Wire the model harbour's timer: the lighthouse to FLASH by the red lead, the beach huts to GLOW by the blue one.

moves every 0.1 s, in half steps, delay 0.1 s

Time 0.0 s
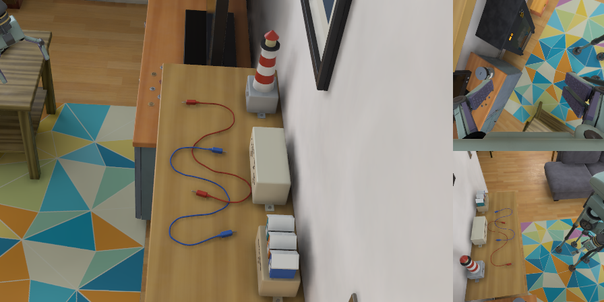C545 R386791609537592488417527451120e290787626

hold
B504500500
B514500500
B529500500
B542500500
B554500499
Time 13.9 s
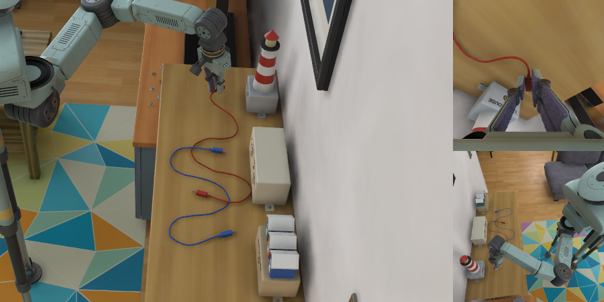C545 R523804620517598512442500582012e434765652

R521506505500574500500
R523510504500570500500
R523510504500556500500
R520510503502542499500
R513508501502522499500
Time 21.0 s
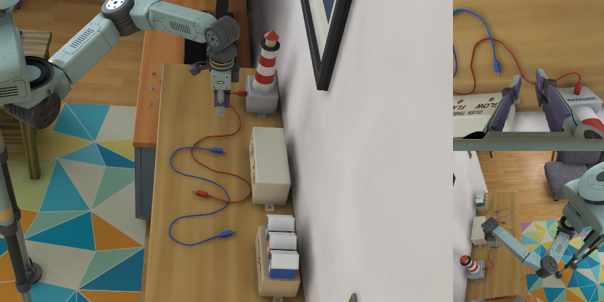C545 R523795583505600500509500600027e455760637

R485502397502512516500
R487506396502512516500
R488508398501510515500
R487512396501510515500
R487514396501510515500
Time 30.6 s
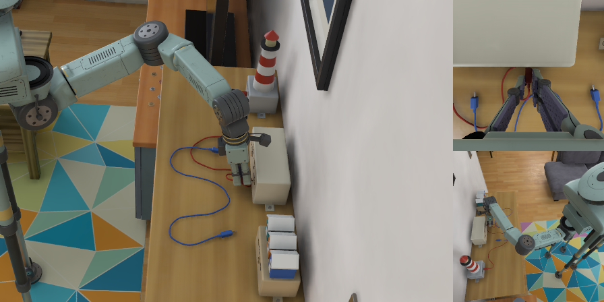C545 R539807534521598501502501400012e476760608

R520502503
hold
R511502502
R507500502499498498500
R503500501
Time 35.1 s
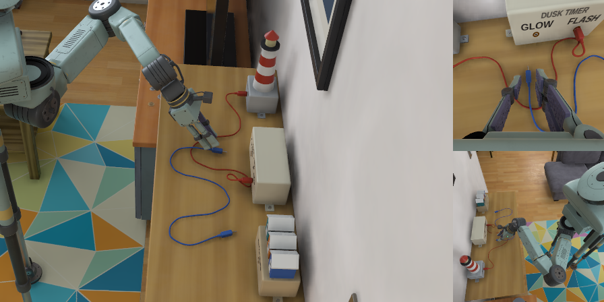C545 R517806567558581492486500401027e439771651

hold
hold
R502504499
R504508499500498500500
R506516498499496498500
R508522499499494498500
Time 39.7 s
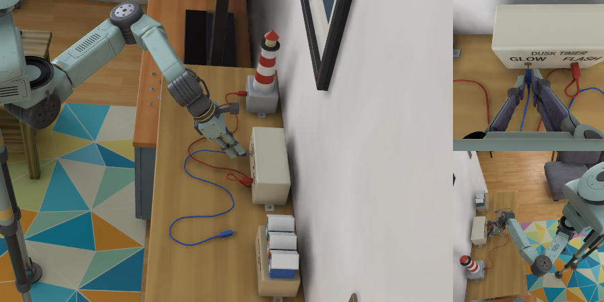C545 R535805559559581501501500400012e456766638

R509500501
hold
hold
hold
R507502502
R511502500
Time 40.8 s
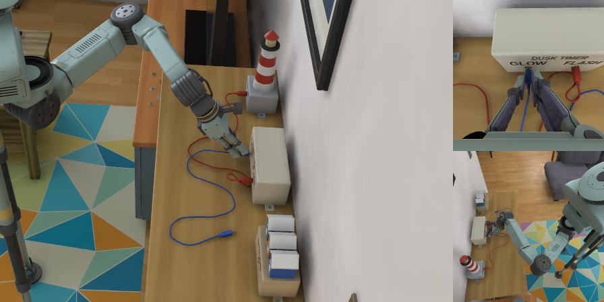C545 R537805559559581501500500400012e457766637

hold
R518502502
hold
R513502501500500496500
R509502501
R504500500499500498500
R502500499
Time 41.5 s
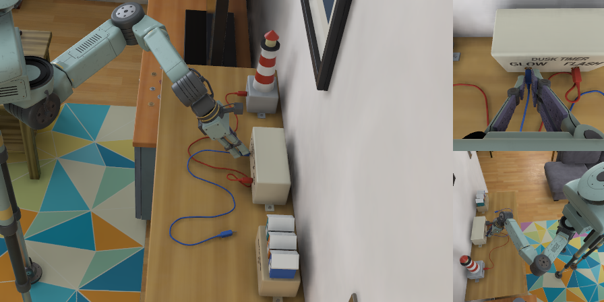C545 R537805559559581501501500400012e457766637

hold
hold
R504500500
R510502503501500497500
R511502502500500496500
R514504503
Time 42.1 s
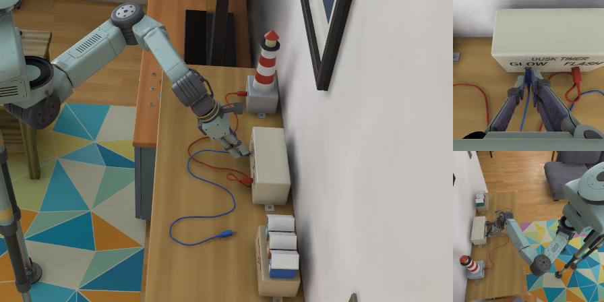C545 R537805559559581501501500400012e457766637

R516502503
hold
R518504504
R520504503
hold
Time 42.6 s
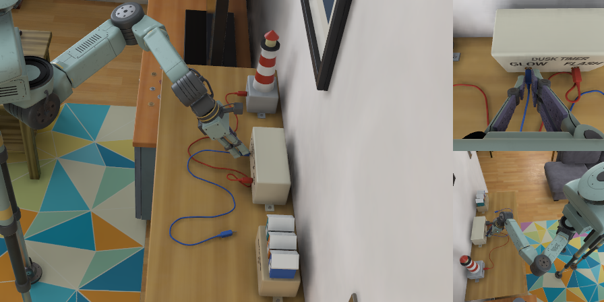C545 R537805559559581501501500400012e457766637

R522504502
hold
hold
hold
R510502503
R504500500499500498500
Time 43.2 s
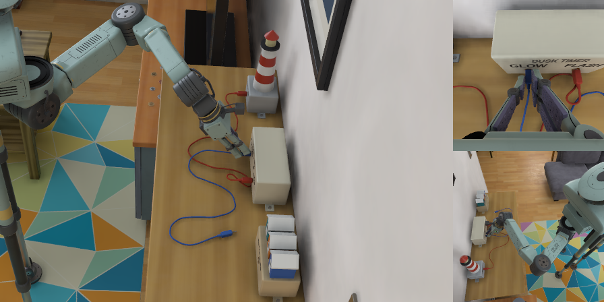C545 R538806559559581501501500400012e457766637

R500498500
R496498500500500500500
hold
hold
R500498500
hold
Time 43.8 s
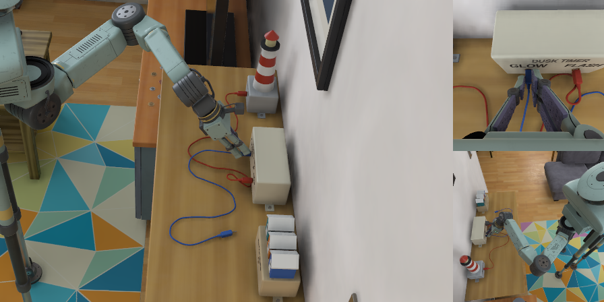C545 R538806559559581500501500400012e457766637

hold
hold
R500500500
hold
hold
hold
R500500500500500500515
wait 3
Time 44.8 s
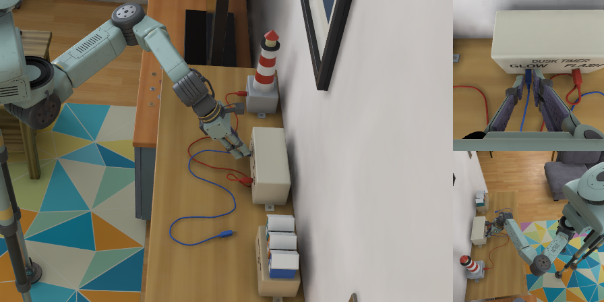C545 R538806559559581500501500400025e457766637

hold
hold
R493492498
R485482493
R473468474500498500500
R464458449500496500500
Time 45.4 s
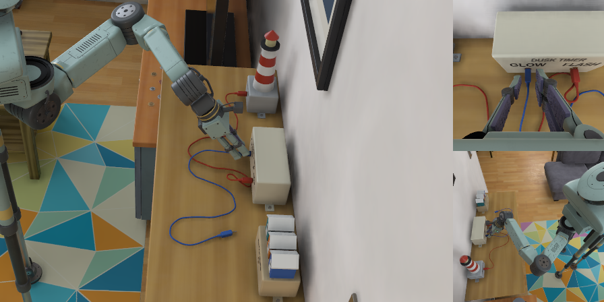C545 R536803558559581500501500400027e457764636

R463462422500492500500
R468470407500488500500e555474424
R472482395500484500500e570492406
R476490396501482497500e564488397
R480496394501482497500
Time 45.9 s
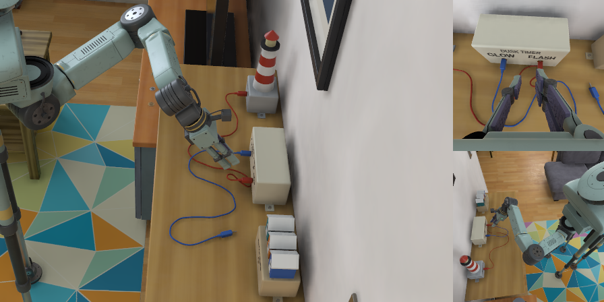C545 R527795536559581506511500401027e471757616

R482500394501482497500
R486508394499482498500
R488514393499482498500
R490522397499484498500
R492528403499486498500
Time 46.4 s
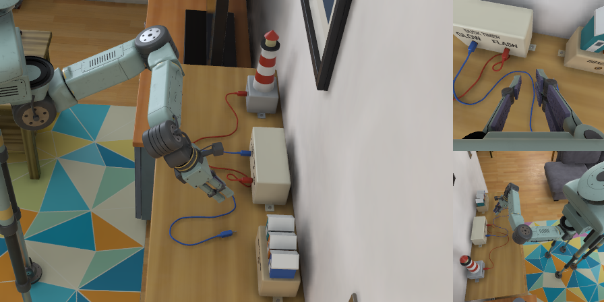C545 R523797508558579517528500404027e480753584

R498536426499490498500
R503538450500494500500
R504530475500496500500
R503516490
R502506499
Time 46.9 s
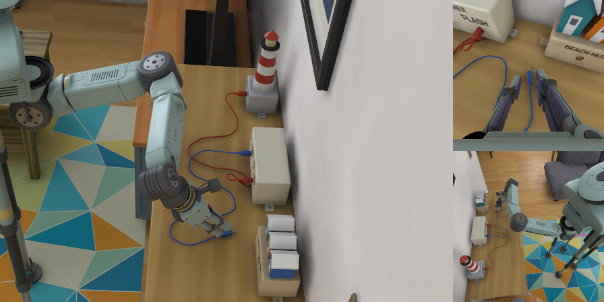C545 R523805493557579522535501406027e482757570

hold
R501502502
hold
hold
hold
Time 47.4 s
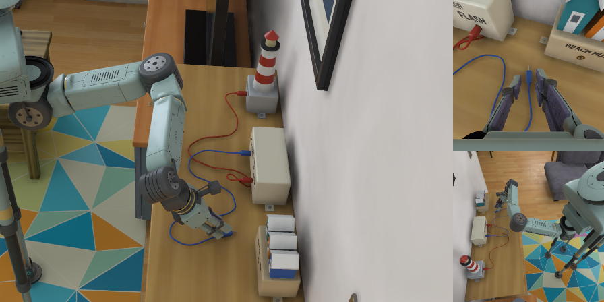C545 R523806493558579522535500406027e483757570

R502504499
R504508500
R507516502
R508522504500502500500
R508524504
R505520502
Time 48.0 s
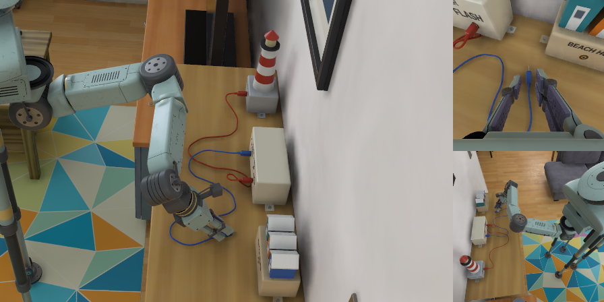C545 R525809494558579521534500406027e483759571

R503514501
hold
R500502500
hold
hold
R500500500500500500473
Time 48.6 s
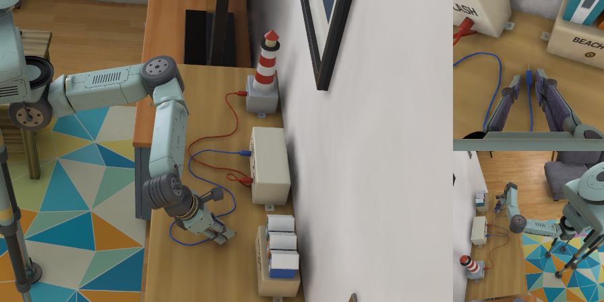C545 R525812494558579521534500406027e484760571

hold
hold
hold
hold
hold
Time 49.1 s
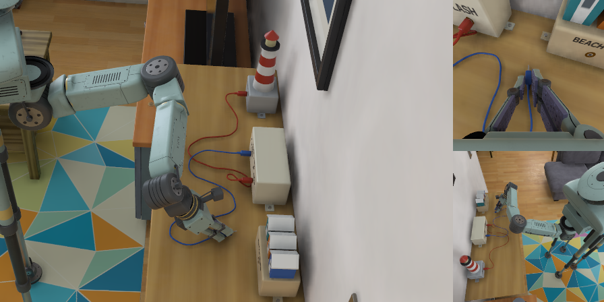C545 R525812494558579521534500406012e484760571

hold
hold
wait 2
R499492498
R500484494
R502466478500508500500
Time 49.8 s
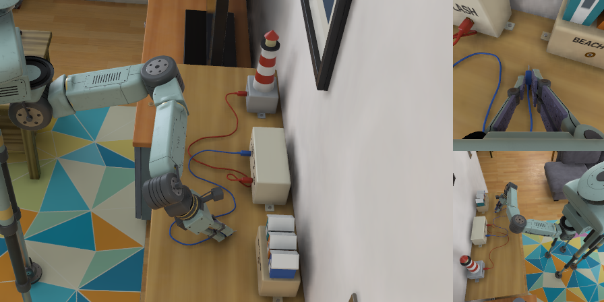C545 R525811494558579521534500406012e483760571

R507454461500516500500
R508454448500524500500
R512466440499530498500
R516482434499532498500
R519498435500528500500
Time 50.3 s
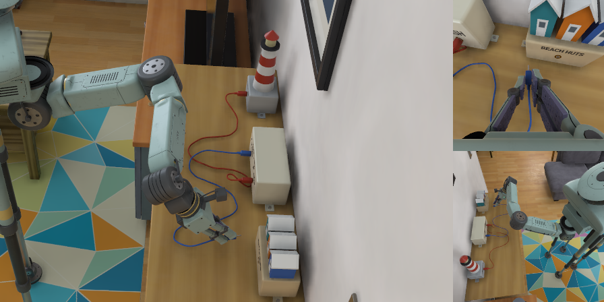C545 R528801482561579510516500401012e482757564

R520514450500520500500
R522522466497514499500
R515520484497508499500
R507512495
R502504499
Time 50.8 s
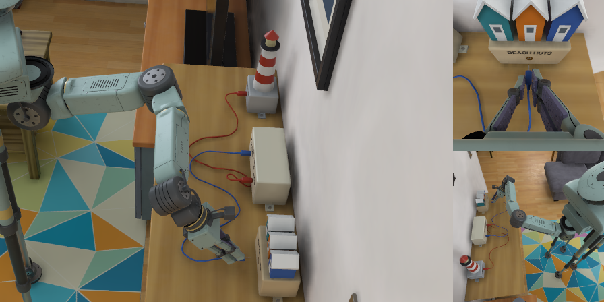C545 R532805472562579501502500400012e483760561

hold
hold
hold
R504500500
R508500499
R511502500
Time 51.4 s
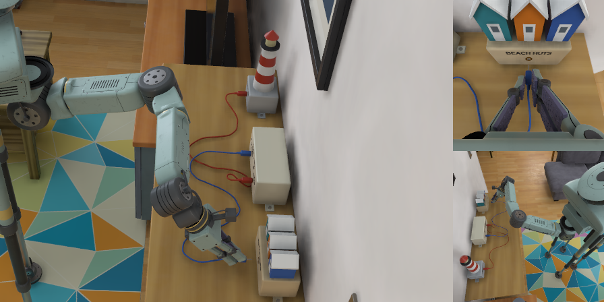C545 R533805472562579501502500400012e483761561

R510500498
R511500500
R510500498
R511500500
R509500501
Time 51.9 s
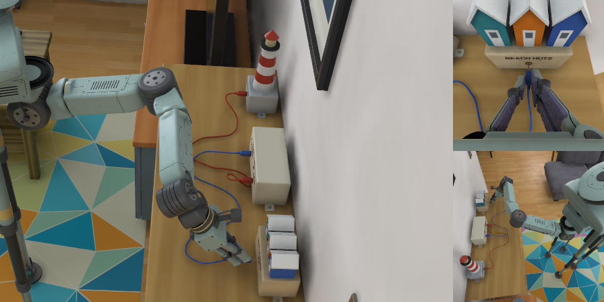C545 R536805472562579501502500400012e483761560

R509500501
R511502500
R511500500
R509500501
R509500501501500497500
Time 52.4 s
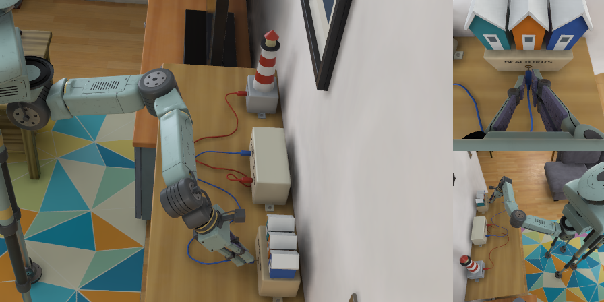C545 R538805472561579501502500400012e483762560

hold
hold
R512502504
R517502505499500496500
R519504506
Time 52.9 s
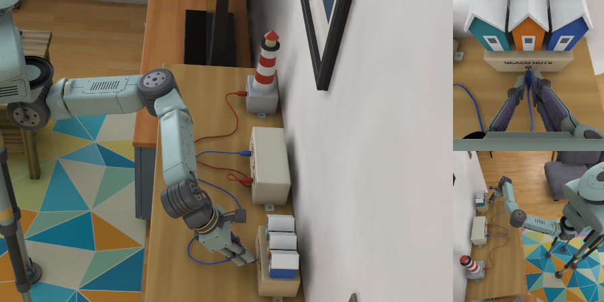C545 R538805472561579501502500400012e483762560

R519504506500498496500
R521504505
R524504506
R524504506
R524504506
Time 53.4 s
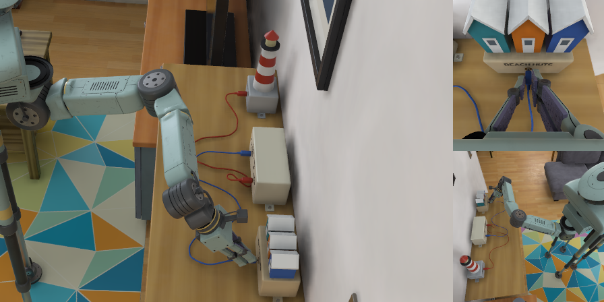C545 R539805472561579501502500400012e483762559

R526506507
hold
R517504506
R508502504499498498500
R503500501500500500500
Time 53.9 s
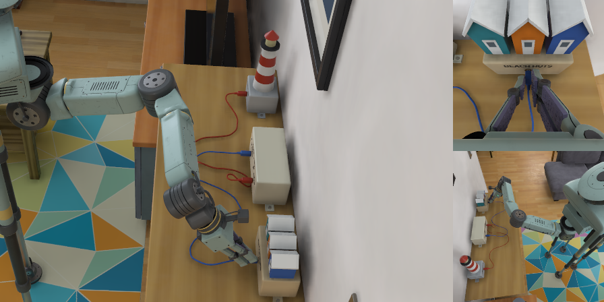C545 R540805472561579501502500400012e483762559

R498498501
hold
hold
R503500503
R508502504501498497500
R513504506
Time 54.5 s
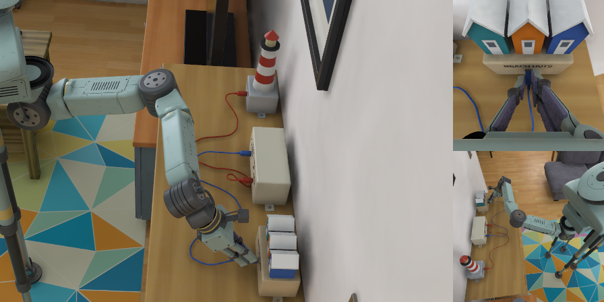C545 R540805472562579501501500400012e483762559

R517506506500498496500
R520506508
R522506507
hold
R524506506
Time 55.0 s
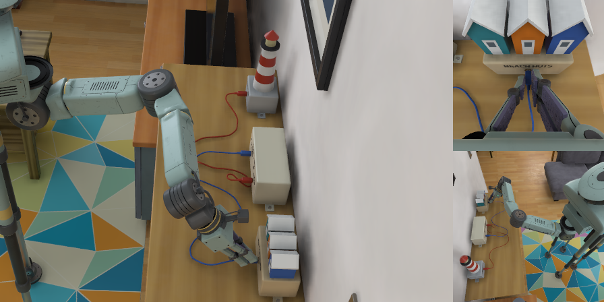C545 R540805472562579501501500400012e483762559

hold
hold
hold
R513504506
R505502502499498498500
R500500500500500500500
